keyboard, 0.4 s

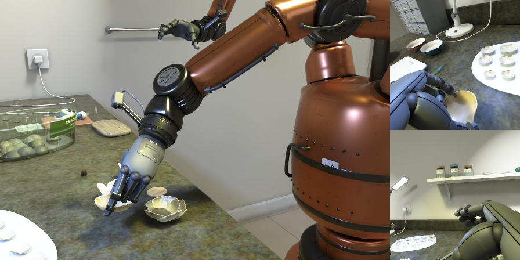R -40 46 1034, -4 42 -91, -89 -43 -16, 81, tips 13 -10 103, 18 89 104, 3 90 105, -11 90 102. L -131 270 522, -52 85 -3, -7 0 100, 31, tips 13 -9 104, 12 -67 105, 5 -37 55, -8 -34 50. Camera 328, 0 28 96, 100 0 0

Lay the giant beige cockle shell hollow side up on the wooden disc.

L> d8 r10 w8 e3 x15 middle 0 -1 0 ring 0 -1 -1
